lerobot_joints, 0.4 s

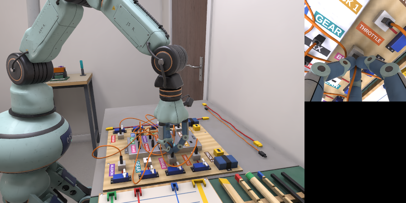R joints 36 37 89 6 47 43, 433 -331 56, 1 -1 -100, 12 -99 1, 1, tips 0 -7 147, 7 6 147, -7 5 147. Torso joints 270. Base. Camera 302 -831 367, 15 94 -31, 98 -17 -4
{"j1.pos": 36.3, "j2.pos": 36.8, "j3.pos": 88.9, "j4.pos": 6.5, "j5.pos": 47.2, "j6.pos": 43.0, "grip.pos": 1, "thumb_x.pos": 0.0, "thumb_y.pos": -7.3, "thumb_z.pos": 146.7, "index_x.pos": 7.2, "index_y.pos": 5.5, "index_z.pos": 146.9, "middle_x.pos": -7.3, "middle_y.pos": 4.8, "middle_z.pos": 146.8, "t1.pos": 270.1, "forward.pos": 0.0, "left.pos": 0.0, "turn_left.pos": 0.0}

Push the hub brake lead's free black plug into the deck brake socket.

{"j1.pos": 36.3, "j2.pos": 37.2, "j3.pos": 88.5, "j4.pos": 6.3, "j5.pos": 47.9, "j6.pos": 43.3, "grip.pos": 0, "thumb_x.pos": 0.0, "thumb_y.pos": -9.3, "thumb_z.pos": 145.7, "index_x.pos": 6.3, "index_y.pos": -1.4, "index_z.pos": 146.2, "middle_x.pos": -6.3, "middle_y.pos": 1.8, "middle_z.pos": 145.8, "t1.pos": 269.6, "forward.pos": 0.1, "left.pos": 0.0, "turn_left.pos": 0.0}
